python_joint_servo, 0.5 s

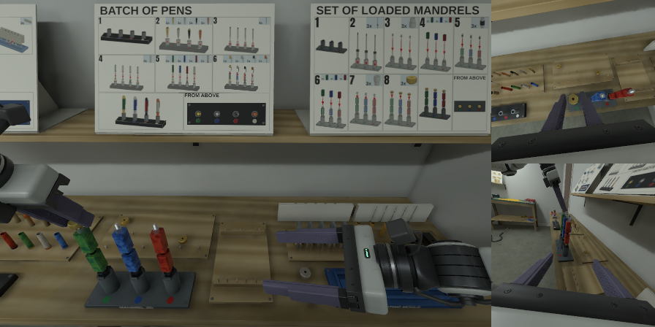R joints 114 52 -143 121 -131 -19 30, 422 -35 1000, 23 91 -34, 97 -25 0, 100. L joints 129 82 -111 128 85 -83 50, 435 353 1063, 45 3 -89, 6 -100 0, 35. Torso joints 375. Base. Head 4 31. Camera 160 6 1367, 85 6 -52, 7 -100 0
right.servo_j([1.992, 0.909, -2.501, 2.119, -2.279, -0.340, 0.530])
right.gripper.move(0.100)
left.servo_j([2.258, 1.429, -1.943, 2.236, 1.476, -1.450, 0.866])
left.gripper.move(0.035)
torso.move(0.375)
base.move(0.000, 0.000, 0.000)
head.move(0.072, 0.542)

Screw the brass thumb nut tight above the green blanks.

right.servo_j([1.994, 0.909, -2.501, 2.119, -2.279, -0.340, 0.531])
left.servo_j([2.297, 1.274, -2.019, 2.047, 1.659, -1.522, 0.860])
